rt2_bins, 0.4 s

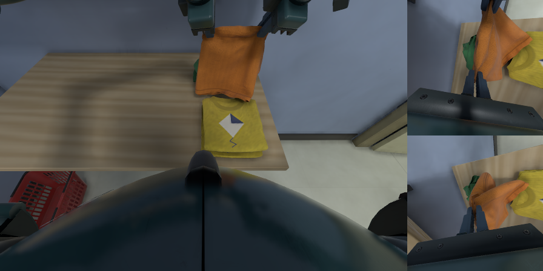R 558 -153 1007, 60 17 -78, -79 0 -61, 7. L 556 -16 1006, 59 -19 -79, -80 1 -60, 6. Base. Head 0 55. Camera 101 0 1183, 57 0 -82, 0 -100 0

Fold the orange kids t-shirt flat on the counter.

0 128 128 128 128 128 128 241 128 128 128 128 128 128 242 99 128 128 128 128
